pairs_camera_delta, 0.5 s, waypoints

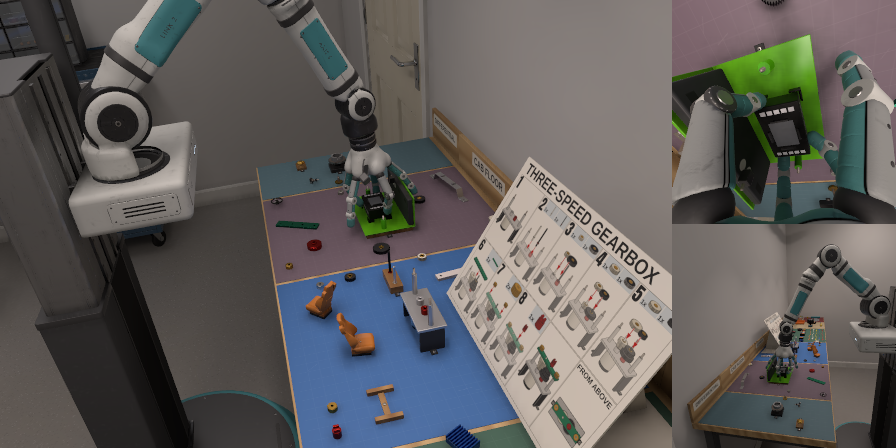R 94 -53 1356, 21 82 53, -51 -37 78, 74, tips 0 -47 146, 89 -29 145, 22 32 146, -29 40 147, -90 -30 145. Base. Camera 709, -11 -85 -52

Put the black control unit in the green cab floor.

position x=+0 y=+3 z=+1 rotation rx=+0.0 ry=-0.1 rz=+0.1 grip=+2 thumb thumb_x=+0 thumb_y=-1 thumb_z=+0 index index_x=+0 index_y=+0 index_z=+0 middle middle_x=+0 middle_y=+1 middle_z=+0 ring ring_x=+0 ring_y=+1 ring_z=+0 little little_x=-1 little_y=+0 little_z=-1 | base forward=+0 left=-1 turn_left=+0.0
